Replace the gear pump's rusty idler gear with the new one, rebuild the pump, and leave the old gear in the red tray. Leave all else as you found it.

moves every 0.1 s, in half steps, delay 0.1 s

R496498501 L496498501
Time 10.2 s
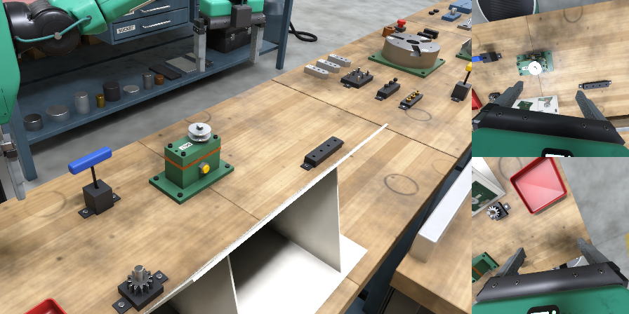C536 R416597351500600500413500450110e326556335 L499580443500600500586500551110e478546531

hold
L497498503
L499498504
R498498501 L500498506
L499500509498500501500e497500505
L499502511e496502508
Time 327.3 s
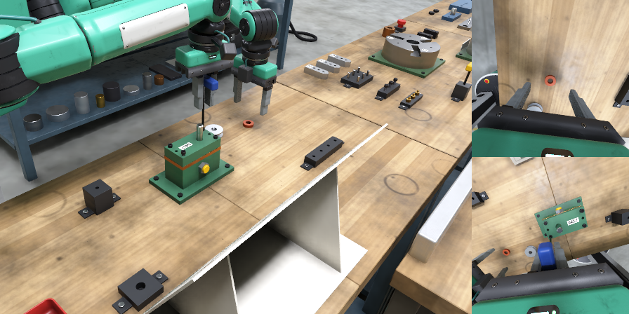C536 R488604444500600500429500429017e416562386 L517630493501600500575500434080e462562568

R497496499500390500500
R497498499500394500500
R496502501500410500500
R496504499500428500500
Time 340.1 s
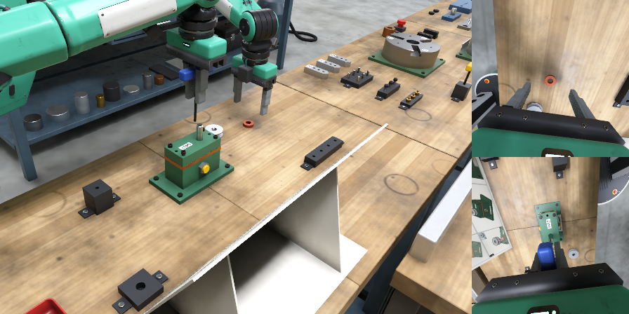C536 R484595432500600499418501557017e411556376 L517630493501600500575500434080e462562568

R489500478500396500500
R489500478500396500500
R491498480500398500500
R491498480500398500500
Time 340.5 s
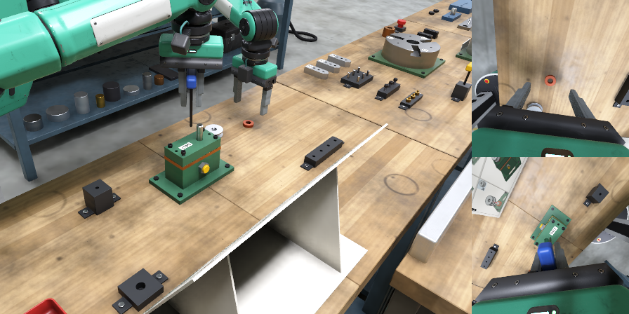C536 R482596428501600500401501484017e410558372 L517630493501600500575500434080e462562568

R489500478498398501500
R489500478498396501500
R490500480501396502500
R491498480501402502500
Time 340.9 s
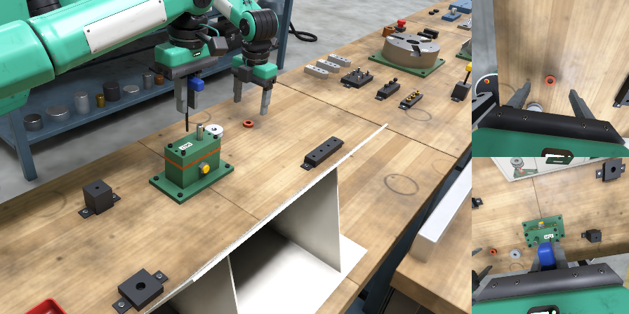C536 R481596424501600499439500421017e409560368 L517630493501600500575500434080e462562568

R491500480500410500500
R491498486500430500500
R493498490500452500500
R494498495500476500500
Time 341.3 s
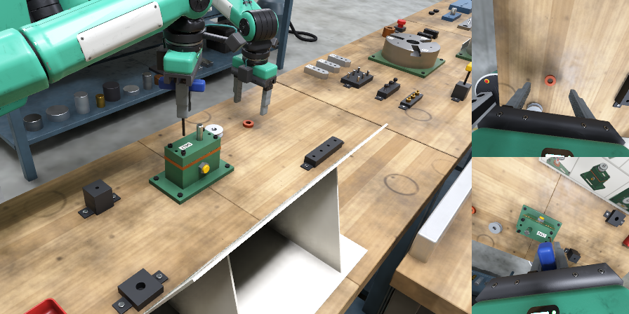C536 R480596420500600500494500400017e408562364 L517630493501600500575500434080e462562568

hold
hold
hold
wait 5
R497504499500492500500
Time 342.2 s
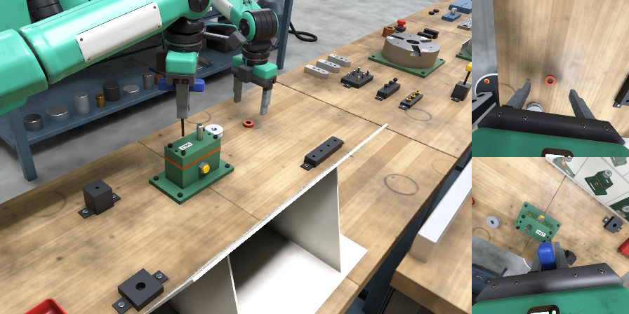C536 R479596420500600500500500400017e408563364 L517630493501600500575500434080e462562568

R497512499500480500500
R497522499500470500500
R497528497500466500500
R497528497500472500500
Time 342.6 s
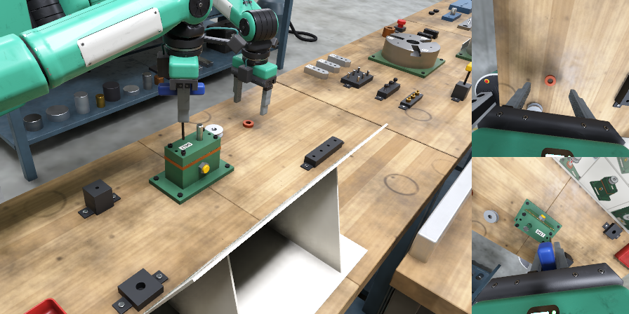C536 R480599420500600500514500401017e408564364 L517630493501600500575500434080e462562568

R497524499500482500500
R496520501
R496514501
R497506499
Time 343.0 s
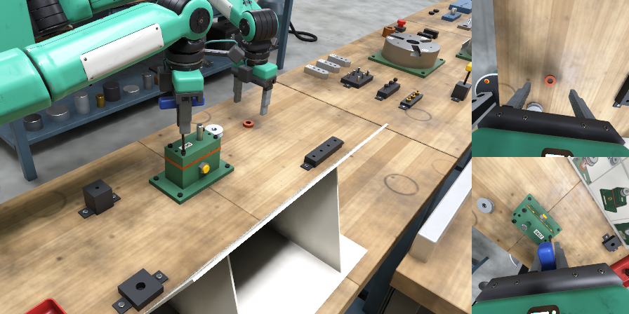C536 R480605420500600500528500404017e408568363 L517630493501600500575500434080e462562568

hold
hold
R496500499500526500500
R496500499500556500500
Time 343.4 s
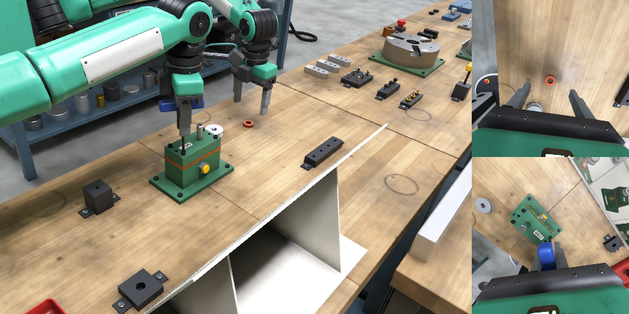C536 R480606420500600500527500404017e409568362 L517630493501600500575500434080e462562568

R497500499500584500500
R497500499500602500500
R497500499500610500500
R497500499499612498500
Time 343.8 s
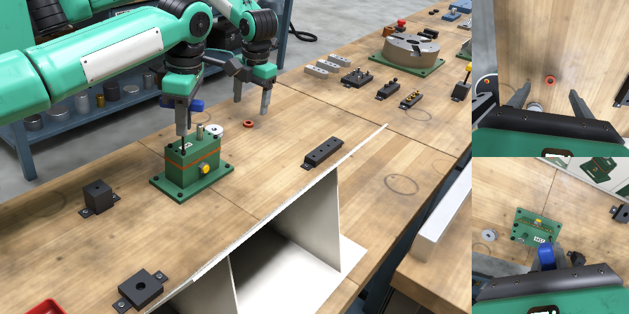C536 R480606420500600500473500404017e408568362 L517630493501600500575500434080e462562568

R497500499499610498500
R498500501500610500500
R498500501500610500500
R497500499499610498500e499486503
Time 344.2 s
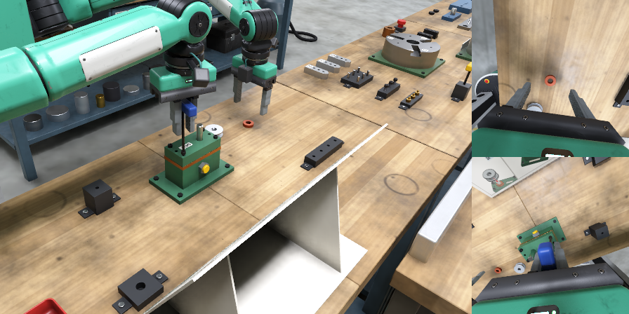C536 R480606419500600500411500454017e408566362 L517630493501600500575500434080e462562568

R497500499499608498500
R497500499499610498500
R497500499500610500500
R497500499500612500500
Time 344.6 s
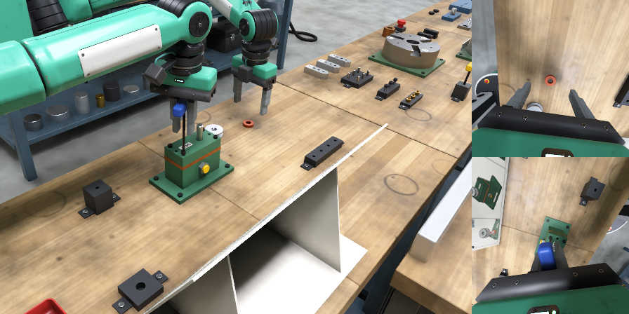C536 R480606419500600499405500533017e407563362 L517630493501600500575500434080e462562568

R497500499499610498500
R497500499499610498500
R497500499499610498500
R497500499500610500500
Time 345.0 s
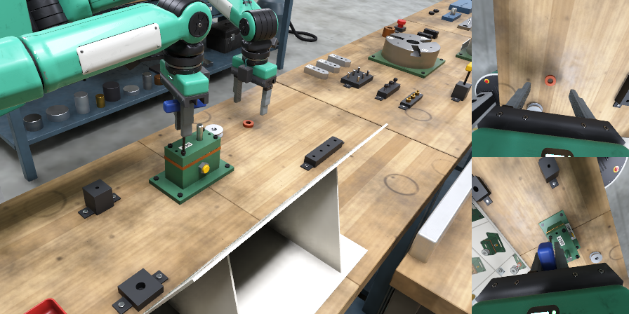C536 R480606419500600500460500591017e407562362 L517630493501600500575500434080e462562568

R497500499500610500500
R497500499500610500500
R497500499497608499500
R497500499497610499500
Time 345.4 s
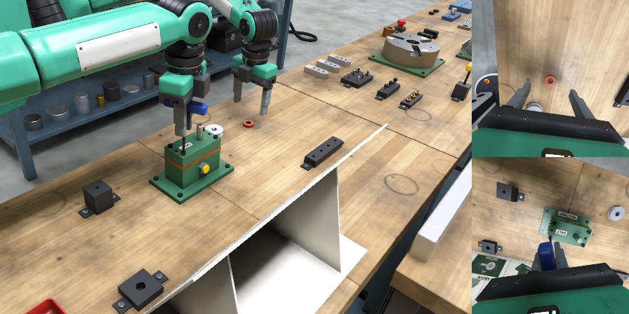C536 R480606419500600500539500592017e406559362 L517630493501600500575500434080e462562568

R497500499500612500500
R497500499500612500500
R497500499500610500500
R497500499498606501500
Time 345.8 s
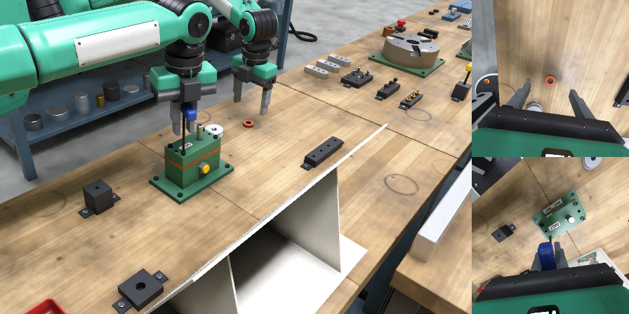C536 R480606420500600500594500535017e406556363 L517630493501600500575500434080e462562568

R497500499498592501500
R497498499500570500500
R497492499499540498500
R497486499499510498500
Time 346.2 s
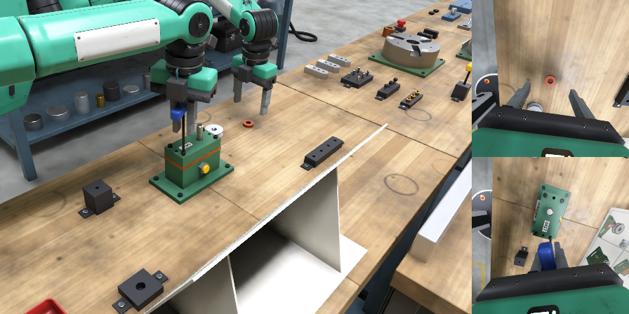C536 R480606420500600500595500469017e405554364 L517630493501600500575500434080e462562568

R497484499500474500500
R496488499500444500500
R496496499500418500500
R497498499500402500500
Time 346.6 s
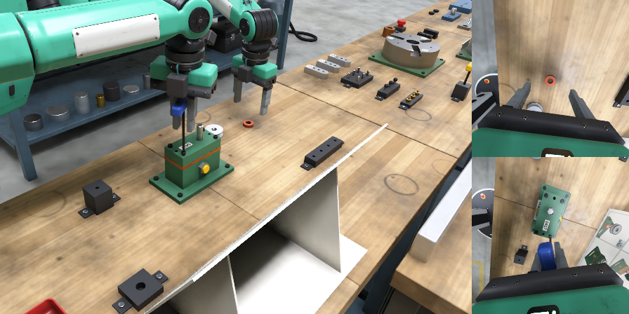C536 R480604419500600500599500483017e405553364 L517630493501600500575500434080e462562568

R497498499500392500500
R498498501499390498500
R496498501499392498500
R497498499500390500500
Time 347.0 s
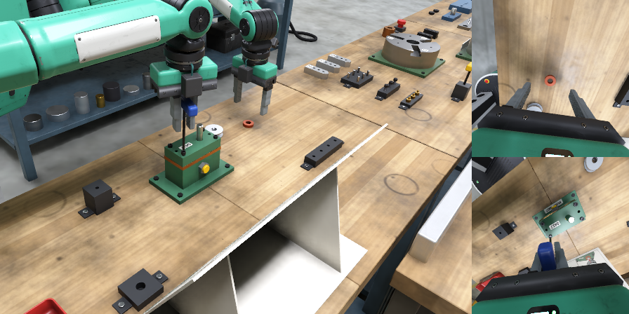C536 R480604419500600499583500556017e406556363 L517630493501600500575500434080e462562568

R497496499500392500500
R497498499500392500500
R496498499500392500500
R496498499500390500500
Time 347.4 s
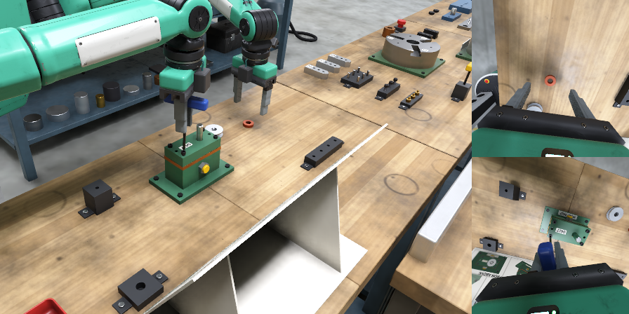C536 R480604419500600499517501598017e407559363 L517630493501600500575500434080e462562568

R497498499500390500500
R498498501500390500500
R498498501500390500500
R496498499500388500500
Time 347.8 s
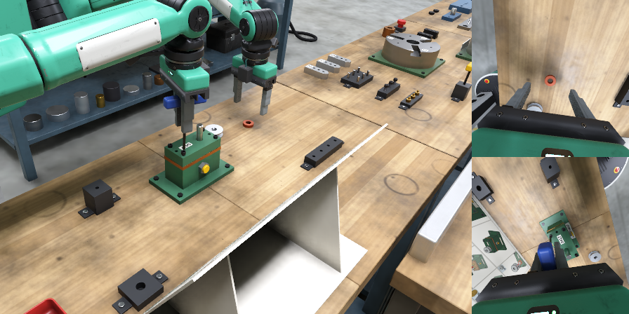C536 R480604420501600499441501581017e407562363 L517630493501600500575500434080e462562568

R496498499501392502500
R497498499501392502500
R497498499500390500500
R496498499500390500500
